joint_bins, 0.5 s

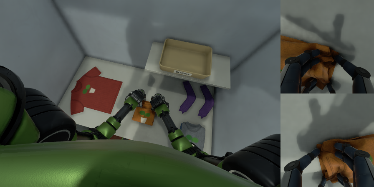R joints -32 -7 86 -26 -52 -128, 407 -44 21, -6 6 -100, -99 13 7, 36, tips 0 -27 146, 12 26 146, -12 26 146. L joints -26 -8 87 -15 -46 -146, 416 67 21, -8 -8 -99, 100 -1 -8, 36, tips 0 27 146, 12 -26 146, -12 -26 146. Torso joints 765. Base. Camera 88 11 967, 39 7 -92, 19 -98 0

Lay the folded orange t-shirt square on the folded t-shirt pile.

132 132 126 139 122 118 74 128 128 128 128 128 128 128 129 129 129 134 124 133 117 122 75 128 128 128 128 128 128 128 128 128 128 128 128 128
